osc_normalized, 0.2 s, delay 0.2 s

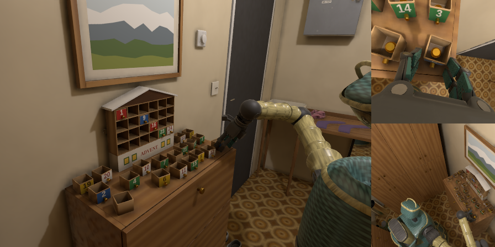R 509 -380 33, 45 -22 -87, -43 -90 0, 62. Camera 368 634 468, 30 -90 -32, -94 -33 3

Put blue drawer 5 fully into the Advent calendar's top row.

[0.000, 0.000, 0.000, 0.000, 0.000, 0.000, 0.34]
